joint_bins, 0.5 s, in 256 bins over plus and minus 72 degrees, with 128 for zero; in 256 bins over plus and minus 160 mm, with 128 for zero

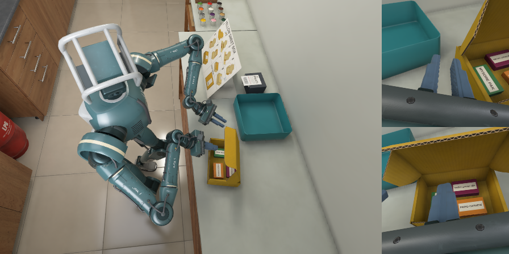R joints 68 30 -78 130 14 -91 75, 474 -33 186, 86 18 -47, 22 -97 3, 0. L joints 96 47 -123 131 -3 -70 98, 500 141 133, 92 -17 -35, -24 -95 -19, 18. Torso joints 349. Base. Camera 398 -492 1142, -5 49 -87, 98 20 6

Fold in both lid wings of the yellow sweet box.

126 127 126 127 125 128 129 0 157 122 115 93 204 194 46 41 129 128 128 128
